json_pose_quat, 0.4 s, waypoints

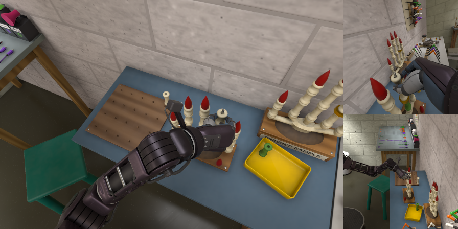R 512 -559 225, 77 -28 -58, -34 -94 0, 7, tips 13 25 105, 13 51 106, 5 37 62, -8 33 56, -18 32 50. Base. Camera 270 -460 672, 51 4 -86, -6 -100 -8
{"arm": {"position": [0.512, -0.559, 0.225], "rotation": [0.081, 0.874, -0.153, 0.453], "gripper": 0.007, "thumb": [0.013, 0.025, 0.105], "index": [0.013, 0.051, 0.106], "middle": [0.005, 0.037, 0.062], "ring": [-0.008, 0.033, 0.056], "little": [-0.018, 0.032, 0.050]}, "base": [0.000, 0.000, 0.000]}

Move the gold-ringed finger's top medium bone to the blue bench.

{"arm": {"position": [0.513, -0.560, 0.243], "gripper": 0.000, "thumb": [0.014, 0.038, 0.101], "index": [0.015, 0.040, 0.101], "middle": [0.006, 0.037, 0.057], "ring": [-0.008, 0.033, 0.053], "little": [-0.017, 0.033, 0.047]}}
